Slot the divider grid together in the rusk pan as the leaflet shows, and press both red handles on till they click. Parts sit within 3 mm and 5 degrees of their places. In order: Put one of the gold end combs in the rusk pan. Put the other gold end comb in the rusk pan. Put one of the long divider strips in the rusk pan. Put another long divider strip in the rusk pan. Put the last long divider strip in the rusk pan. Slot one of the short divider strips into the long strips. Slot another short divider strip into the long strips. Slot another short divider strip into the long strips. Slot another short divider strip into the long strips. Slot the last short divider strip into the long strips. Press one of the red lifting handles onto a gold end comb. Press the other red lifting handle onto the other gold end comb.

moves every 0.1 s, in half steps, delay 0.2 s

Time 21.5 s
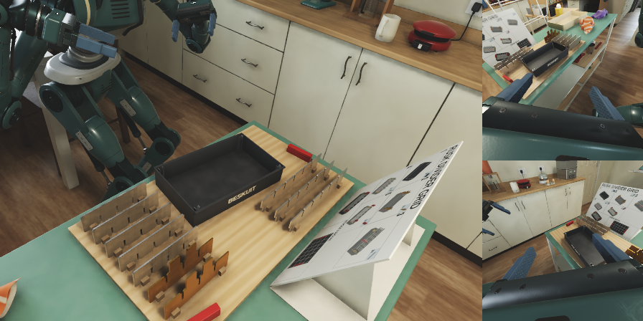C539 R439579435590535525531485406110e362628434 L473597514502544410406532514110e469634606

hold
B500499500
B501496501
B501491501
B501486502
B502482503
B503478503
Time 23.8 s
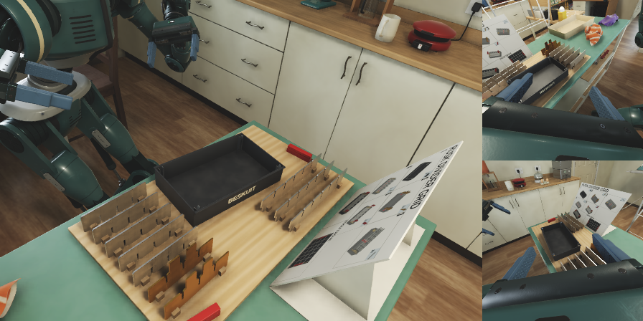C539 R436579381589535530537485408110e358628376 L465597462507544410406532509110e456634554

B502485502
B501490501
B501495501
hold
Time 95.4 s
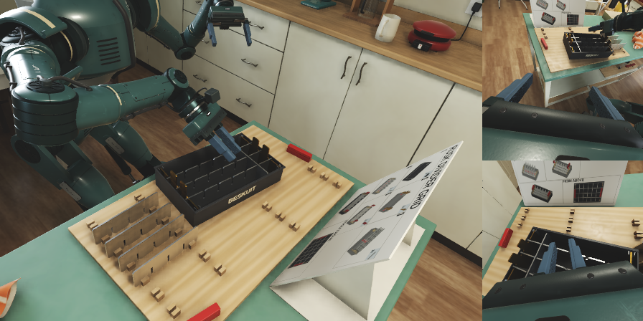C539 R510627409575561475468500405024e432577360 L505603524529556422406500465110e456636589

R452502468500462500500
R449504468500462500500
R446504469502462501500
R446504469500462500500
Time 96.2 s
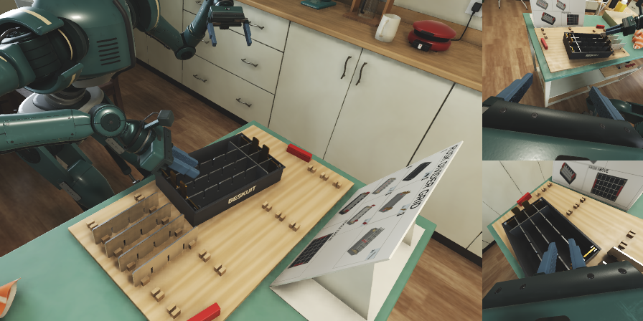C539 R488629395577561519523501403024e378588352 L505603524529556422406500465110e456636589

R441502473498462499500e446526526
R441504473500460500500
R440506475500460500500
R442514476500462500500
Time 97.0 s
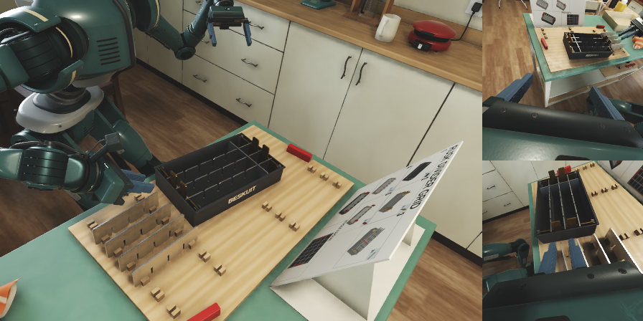C539 R464632383556560556571500429024e358597361 L505603524529556422406500465110e456636589

hold
hold
hold
R500518500e503504499
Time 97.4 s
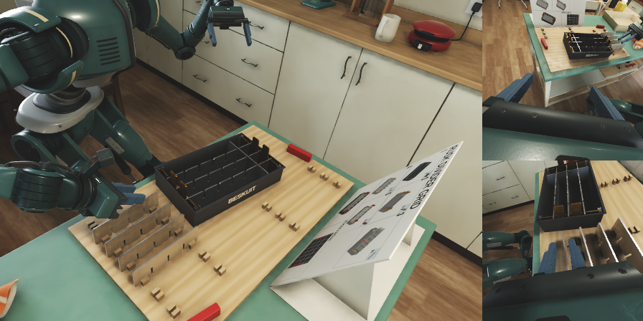C539 R460637381552561560576500435024e358597361 L505603524529556422406500465110e456636589

R500536500500498500494e507504497
R501536498e507504497
R501528498
R500516500499500502500
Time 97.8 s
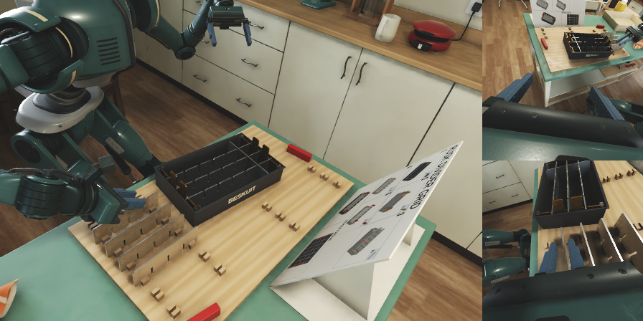C539 R460642381551561561576501435018e358598361 L505603524529556422406500465110e456636589

R500506500
hold
R500500500500500500482
hold
hold
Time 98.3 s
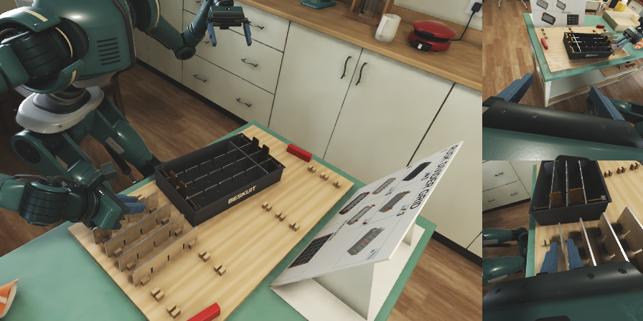C539 R460645381551561561576501435018e359598360 L505603524529556422406500465110e456636589

hold
R500496500
R500470500
R500440500
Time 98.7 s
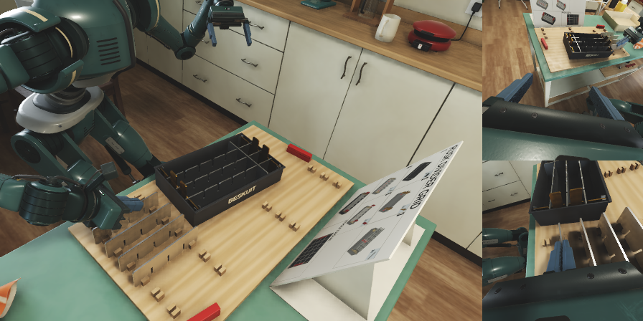C539 R460645381551561561576501435002e359598360 L505603524529556422406500465110e456636589

R502416501
R508402503501504498500e499504502
R526414511501516498500e504500498
R545438519500528500500e510490492
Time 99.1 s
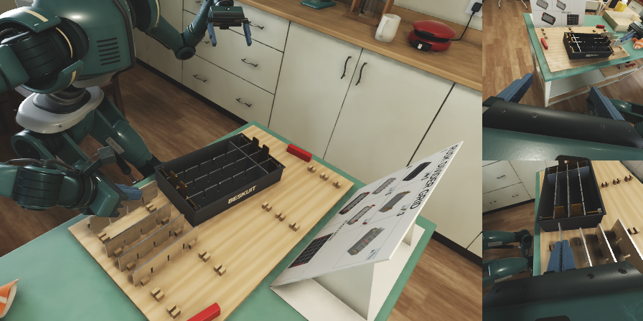C539 R460634381551561560576501435002e358597361 L505603524529556422406500465110e456636589

R556466520500534500500e514488490
R560484521500538500500e525486487
R558496520500540500500
R557500522500538500500
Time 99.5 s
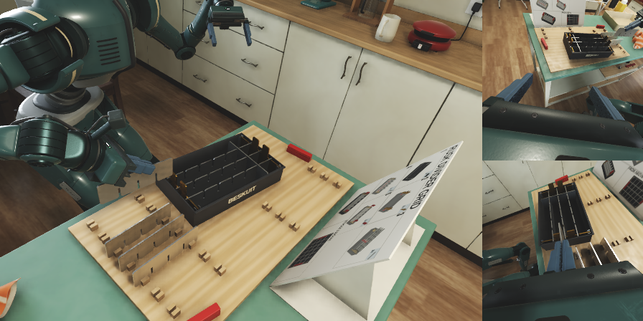C539 R467620384559561552566500425002e361596359 L505603524529556422406500465110e456636589

R556502523500538500500
R556502523500538500500
R555500522501538498500
R552500523501538498500
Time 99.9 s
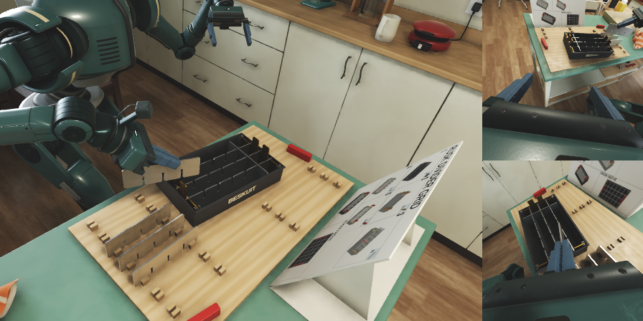C539 R481619389573562530538500408002e368591355 L505603524529556422406500465110e456636589

R551502524500540500500
R549500523500540500500
R546498524500538500500
R545500526500538500500
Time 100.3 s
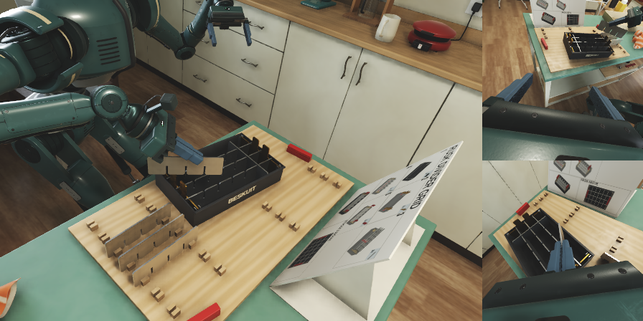C539 R493619395578561508510500401002e386585351 L505603524529556422406500465110e456636589

R542500526501540498500e620470518
R540500527501540498500
R536498529500538500500
R534500533500538500500
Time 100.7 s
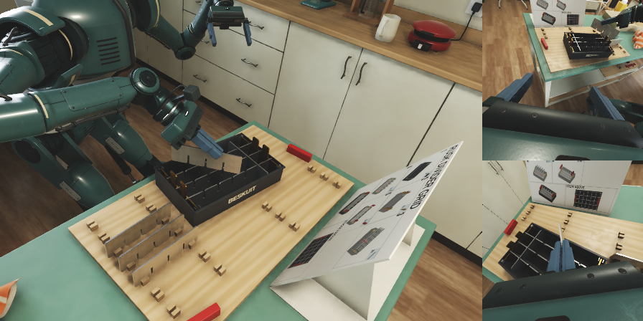C539 R503619401578561485481500402002e411579352 L505603524529556422406500465110e456636589

R531500533500538500500
R528502534500538500500
R528502534500538500500
R526506535500536500500
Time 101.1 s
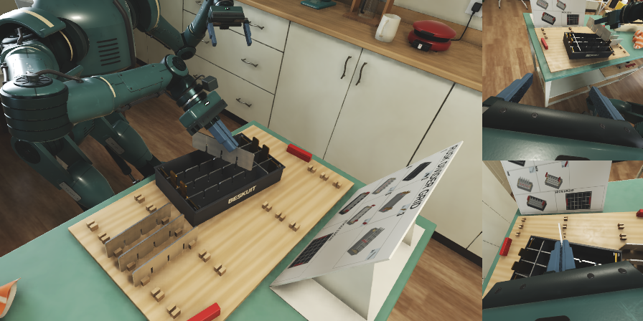C539 R510619406572561466457500410002e435575362 L505603524529556422406500465110e456636589

R521520534500534500500e569502567
R519534530500530500500e559502565
R512544519500518500500e537498547
R503544507500506500500
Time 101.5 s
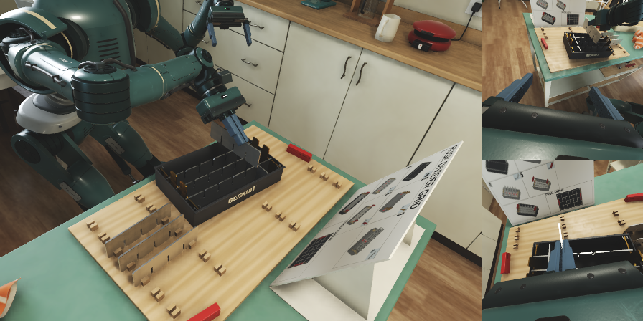C539 R516621415558561446431501428002e453575377 L505603524529556422406500465110e456636589

R500526500
R500510500500500500500
hold
hold
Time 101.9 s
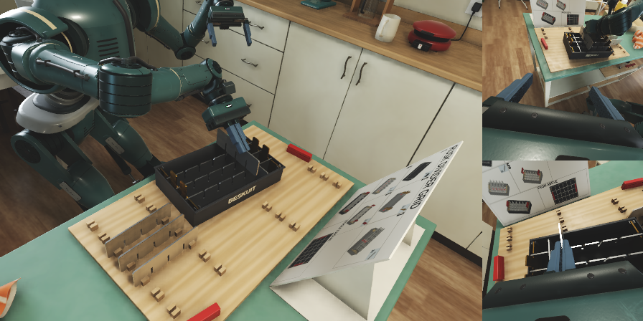C539 R518630417553561441425500434002e458576384 L505603524529556422406500465110e456636589

hold
R499504497
R499508497
R501510498
R501510498500502500500
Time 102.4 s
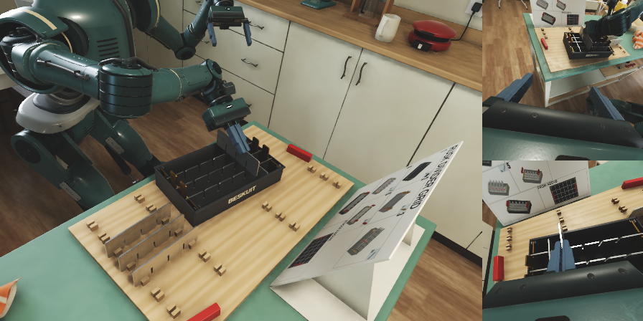C539 R518630417553561440425500434002e459576384 L505603524529556422406500465110e456636589

R500510500
R500510500
R500510500
R500512500
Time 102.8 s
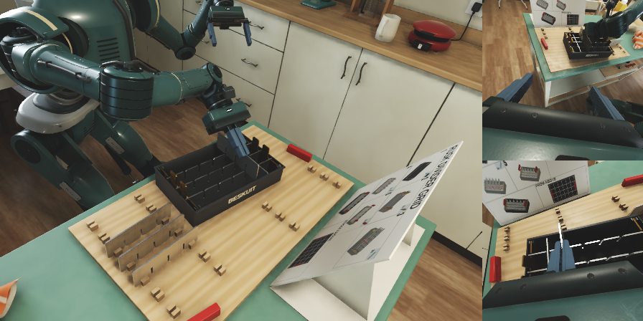C539 R518632417552561440424500435002e459578384 L505603524529556422406500465110e456636589

R500514500
R500512500
R500510500
R500510500
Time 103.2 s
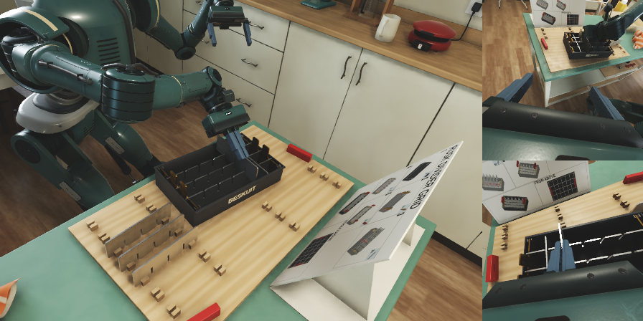C539 R518635417552561440424500434002e459579384 L505603524529556422406500465110e456636589

R500512500
R500512500
R500512500
R500510500
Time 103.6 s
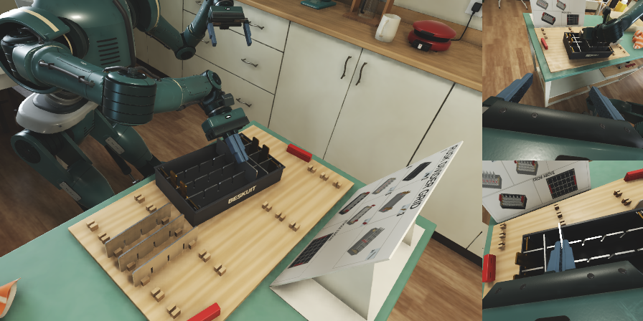C539 R518637417552561440424500435002e460581385 L505603524529556422406500465110e456636589

R500510500
R500512500
R500512500
R500510500
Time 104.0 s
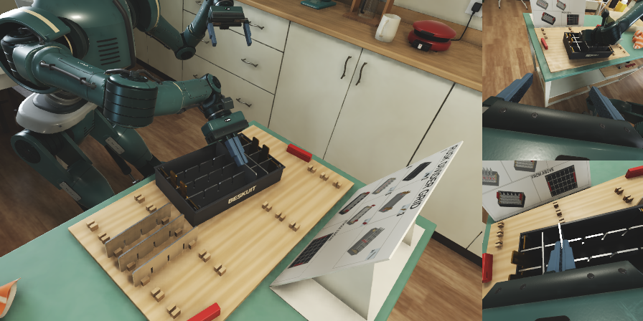C539 R518640417552561440424500435002e460582385 L505603524529556422406500465110e456636589

R500510500
R500512500
R500512500
R500510500
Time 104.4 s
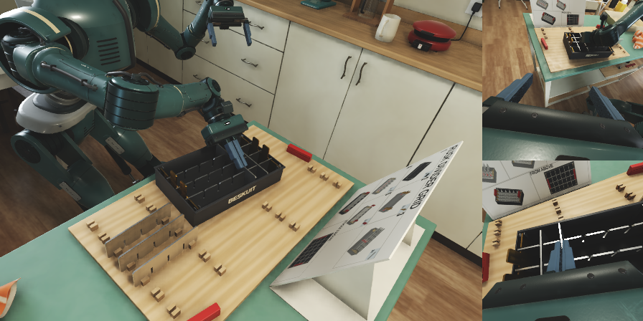C539 R518642417552561440424500434002e460583385 L505603524529556422406500465110e456636589

hold
hold
R500502500500500500514
hold
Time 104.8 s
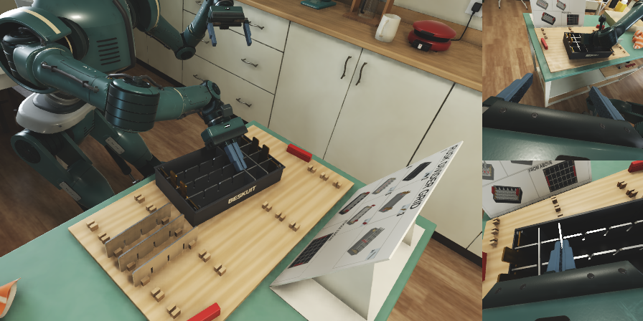C539 R518644417552561440424500435002e460584385 L505603524529556422406500465110e456636589

hold
hold
R500488500
R500458500
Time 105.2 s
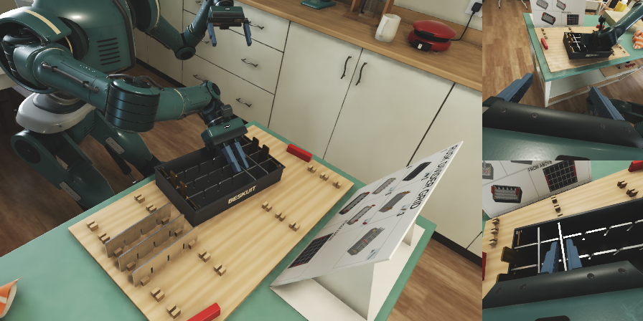C539 R518644417552561440424500435016e460585385 L505603524529556422406500465110e456636589

R497432498500496500508e486456484
R487426487500484500500e467446463
R480438476500474500500
R473462467500468500500
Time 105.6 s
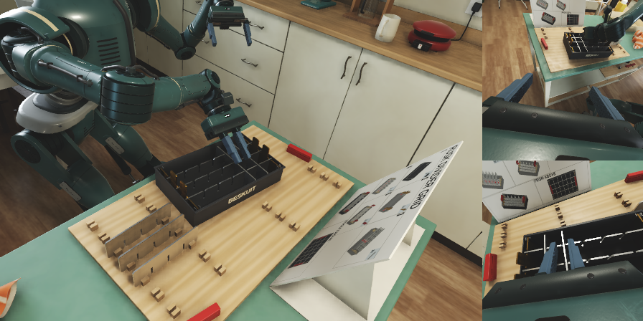C539 R517634417554561442427500432024e459580384 L505603524529556422406500465110e456636589

R470484465500464500500
R467496466500462500500
R466502467500462500500
R466504467500464500500
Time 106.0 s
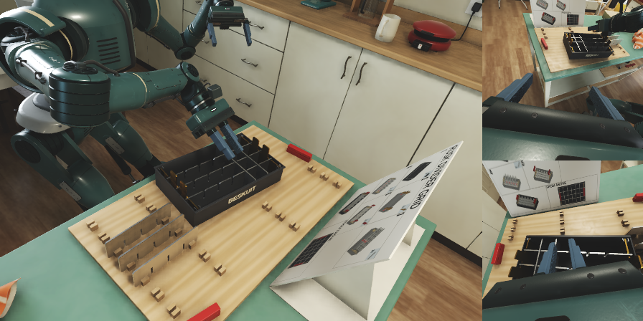C539 R511627409567561457446500416024e445573370 L505603524529556422406500465110e456636589

R467504466500464500500
R466502467500462500500
R463502468500462500500
R462502467500462500500
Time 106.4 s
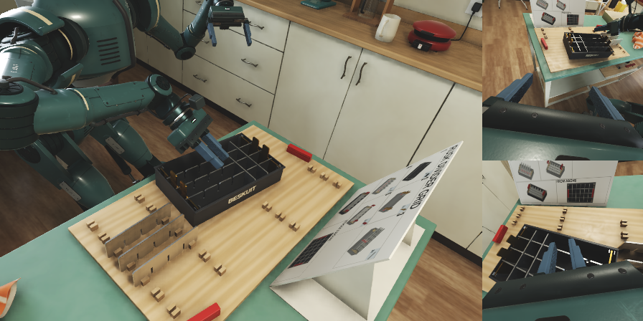C539 R503627402576561478472500404024e422576356 L505603524529556422406500465110e456636589

R463502468500462500500
R463504468502462501500
R463502468502462501500
R462502470500462500500
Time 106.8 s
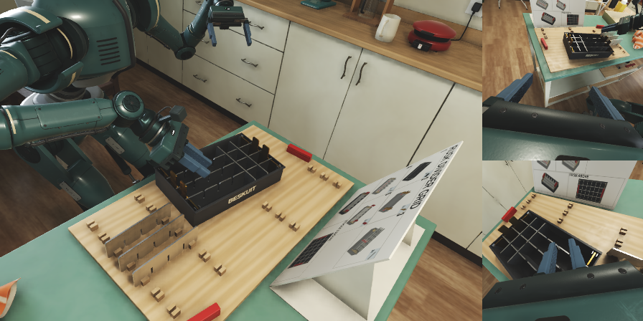C539 R495628395579561501500501400024e395583350 L505603524529556422406500465110e456636589

R462502470498464499500
R462502470498464499500
R462502470500462500500
R461502468500462500500
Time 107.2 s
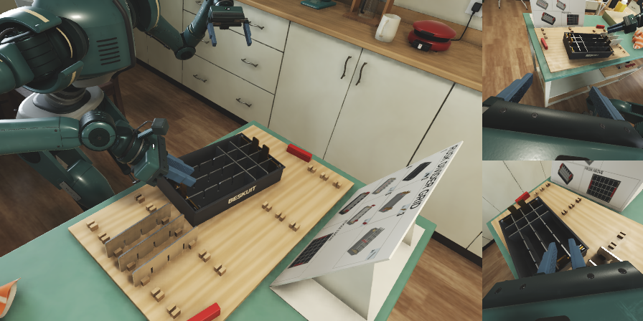C539 R487628388576561522527501404024e375590353 L505603524529556422406500465110e456636589

R458502469500462500500
R459504472500460500500
R459508472500460500500
R460514470500462500500
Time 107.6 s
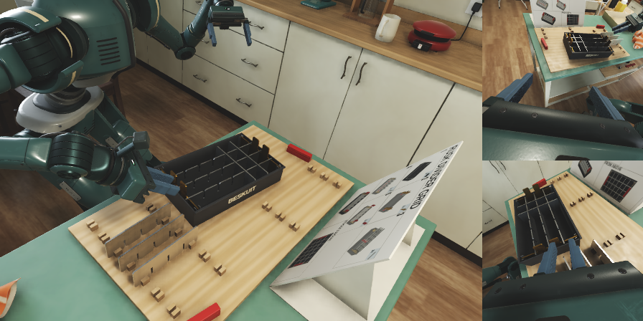C539 R478629381567561543553501415024e366593356 L505603524529556422406500465110e456636589

R463522472501466498500
R474534481501476498500
R486538489498486499500e508506498
R493526496e506506499
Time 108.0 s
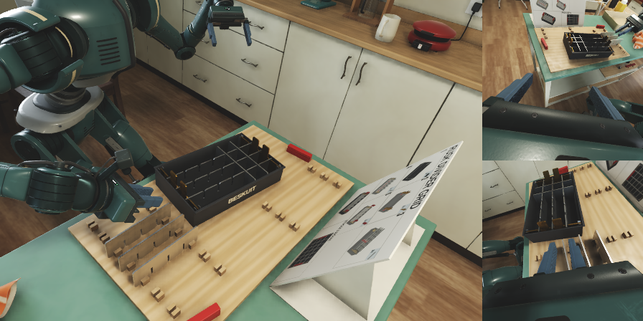C539 R470633375554560559573501432024e366594356 L505603524529556422406500465110e456636589

hold
hold
hold
R500518500
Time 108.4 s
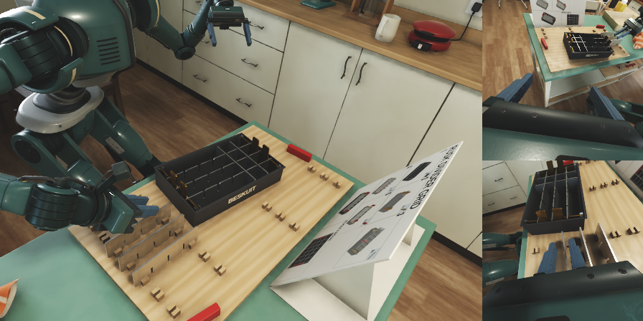C539 R469637374552560561576501435024e367594356 L505603524529556422406500465110e456636589

R500536500500500500494
R501538498e510488495
R501530498e510486495
R500518500499500502500e508488495
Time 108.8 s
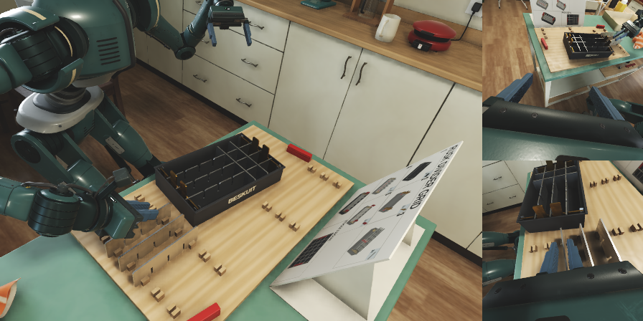C539 R469642374552560561576501435018e368594356 L505603524529556422406500465110e456636589

Re503498499
hold
R498498499500500500482
R498502499
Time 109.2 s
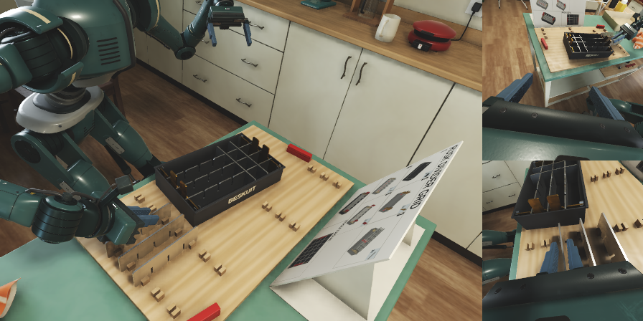C539 R469645374551561561576501435018e370592355 L505603524529556422406500465110e456636589

hold
hold
R500494500
R500470500
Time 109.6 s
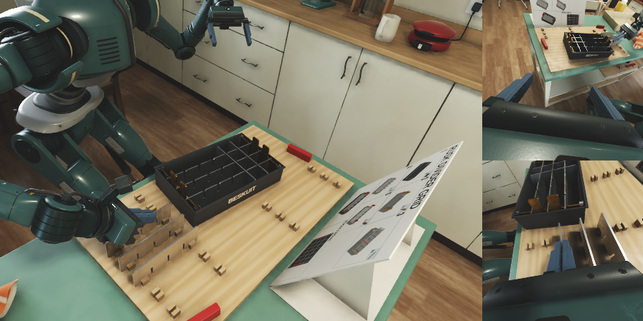C539 R469645374551561561576501435002e369592355 L505603524529556422406500465110e456636589

R502442501
R502416501
R505402503501504498500
R519414512501516498500
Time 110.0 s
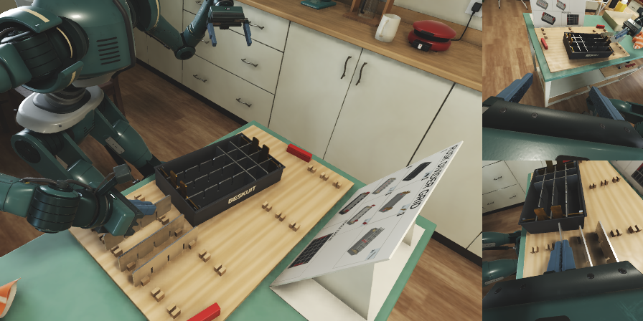C539 R469636374551561561576501435002e368592356 L505603524529556422406500465110e456636589

R534436521500528500500
R541464525500534500500
R542484524500538500500
R542496524500538500500
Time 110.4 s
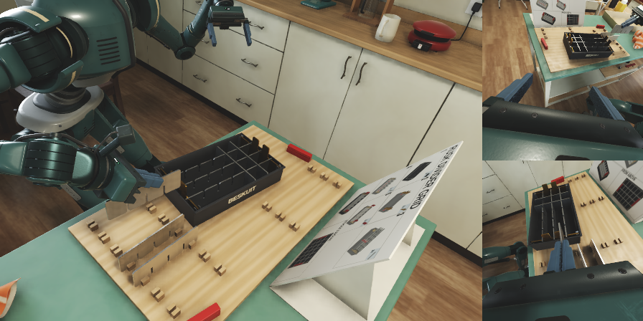C539 R474620377560561552565500424002e366592356 L505603524529556422406500465110e456636589

R542500524500538500500
R539500524500538500500
R539500524500538500500
R539500524500538500500
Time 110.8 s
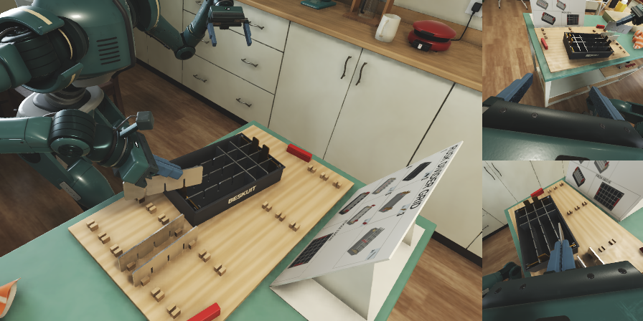C539 R483619382572561533541500409002e368590355 L505603524529556422406500465110e456636589

R537500523501540498500
R535500524501540498500
R534500526500540500500
R534500526500538500500
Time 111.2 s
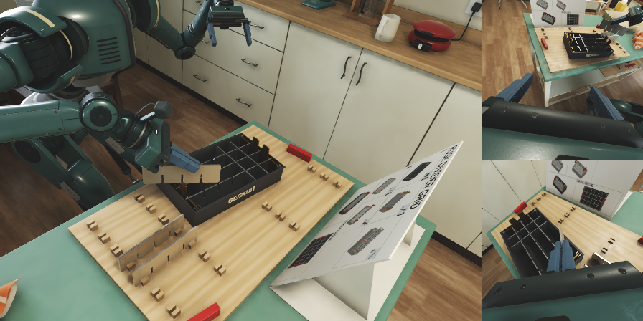C539 R490619387578561514517500402002e377587353 L505603524529556422406500465110e456636589

R532500525500538500500
R529500525500540500500e605472502
R528498527501540498500
R527498529501538498500
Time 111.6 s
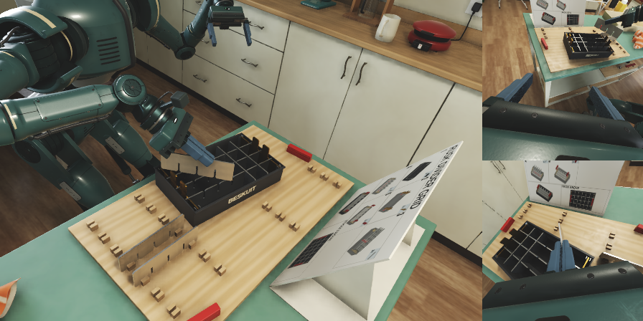C539 R498619394578561488485500401002e396584350 L505603524529556422406500465110e456636589

R524500529500538500500
R523500531500538500500
R520502532500538500500e606482549
R519504530500538500500
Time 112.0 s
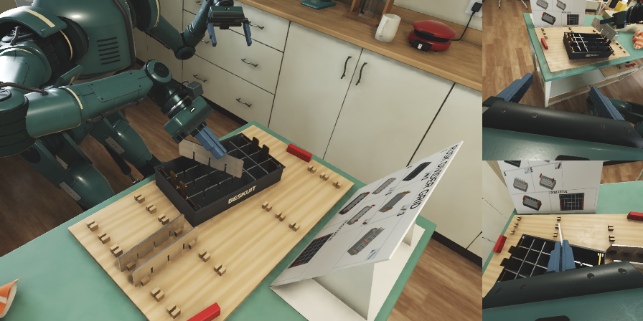C539 R504619400572560466457500410002e420578355 L505603524529556422406500465110e456636589

R519506530500538500500
R516520531502536501500
R513534529500530500500e567502558
R508544517500518500500e544496544
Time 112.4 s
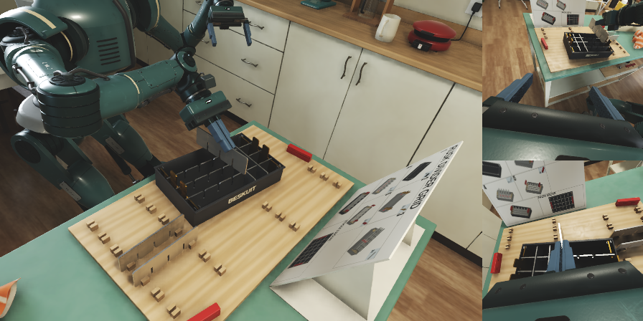C539 R508620407560560447433501426002e442576367 L505603524529556422406500465110e456636589

R503542507500506500500e520494522
R500528500e506496509
R500508500
hold
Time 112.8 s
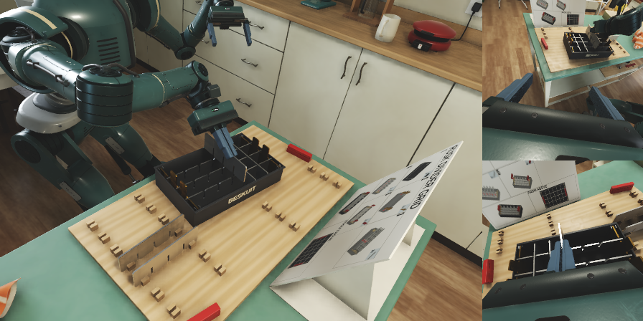C539 R510629410553560440425500434002e452576376 L505603524529556422406500465110e456636589

hold
R500500500
R498504499
R498510499500502500500
R500512500
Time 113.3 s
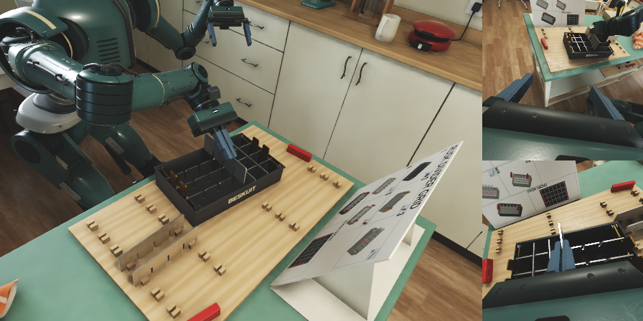C539 R510630410553560440425500434002e452576376 L505603524529556422406500465110e456636589

R500510500
R500510500
R500512500
R499512502
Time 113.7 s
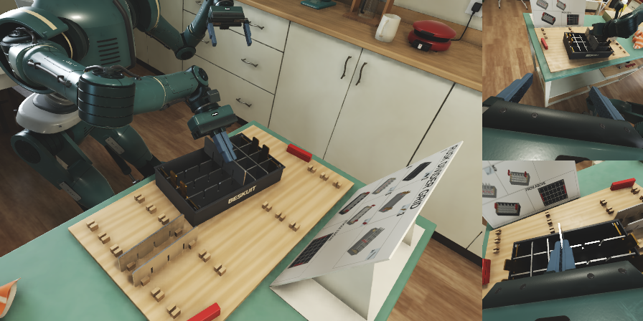C539 R510632410552560440424500435002e453577376 L505603524529556422406500465110e456636589

R498512499
R501512498
R501510498
R501512498
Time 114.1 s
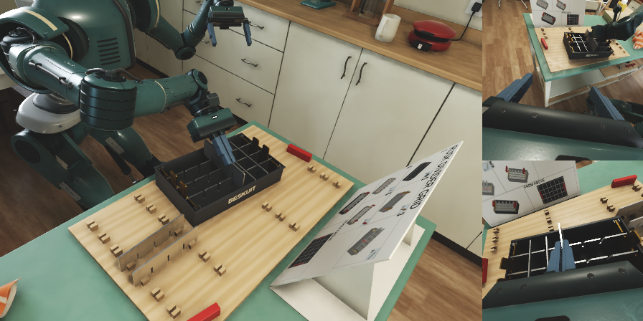C539 R509634410552560440424501435002e453579376 L505603524529556422406500465110e456636589

R501512498
R501512498
R501512498
R500512500
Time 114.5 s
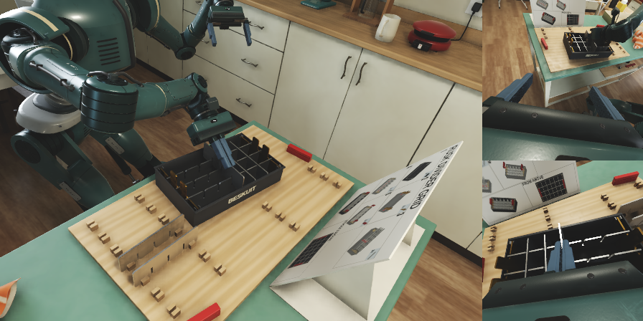C539 R509637410552561440425500434002e453580377 L505603524529556422406500465110e456636589

R500510500
R500512500
R500512500
R500512500
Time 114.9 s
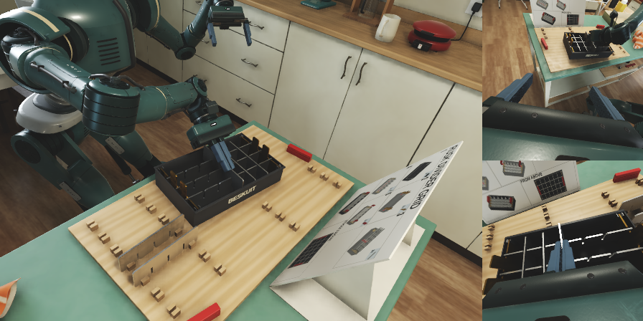C539 R509639410552560440424501435002e454581377 L505603524529556422406500465110e456636589

R500512500
R500510500
R500510500
R500512500
